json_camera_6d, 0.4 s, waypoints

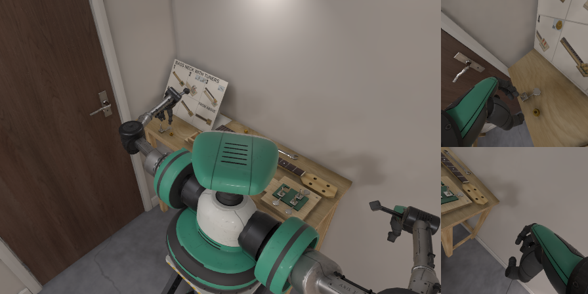R 537 265 948, 1 76 66, 50 -57 65, 18, tips 17 24 106, 17 70 108, 7 43 74, -10 41 66, -21 39 59. L -286 -141 1583, 1 77 64, 75 42 -51, 39, tips 15 -20 124, 24 -74 126, 6 -74 125, -10 -40 66, -21 -39 59. Base. Camera 1890, 0 -76 -65
{"right": {"position": [0.537, 0.265, 0.948], "rotation": [-0.869, -0.320, 0.378, 0.495, -0.572, 0.654], "gripper": 0.018, "thumb": [0.017, 0.024, 0.106], "index": [0.017, 0.070, 0.108], "middle": [0.007, 0.043, 0.074], "ring": [-0.010, 0.041, 0.066], "little": [-0.021, 0.039, 0.059]}, "left": {"position": [-0.286, -0.141, 1.583], "rotation": [0.658, -0.484, 0.577, 0.753, 0.416, -0.510], "gripper": 0.039, "thumb": [0.015, -0.020, 0.124], "index": [0.024, -0.074, 0.126], "middle": [0.006, -0.074, 0.125], "ring": [-0.010, -0.040, 0.066], "little": [-0.021, -0.039, 0.059]}, "base": [0.000, 0.000, 0.000]}

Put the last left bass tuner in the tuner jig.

{"right": {"position": [0.538, 0.265, 0.949], "rotation": [-0.869, -0.320, 0.378, 0.495, -0.571, 0.654], "gripper": 0.018, "thumb": [0.016, 0.024, 0.106], "index": [0.018, 0.070, 0.108], "middle": [0.007, 0.043, 0.073], "ring": [-0.010, 0.041, 0.066], "little": [-0.021, 0.040, 0.059]}, "left": {"position": [-0.330, -0.143, 1.622], "rotation": [0.654, -0.484, 0.581, 0.756, 0.427, -0.496], "gripper": 0.039, "thumb": [0.015, -0.020, 0.124], "index": [0.024, -0.074, 0.126], "middle": [0.006, -0.075, 0.125], "ring": [-0.010, -0.040, 0.066], "little": [-0.021, -0.039, 0.060]}, "base": [0.000, 0.000, 0.000]}
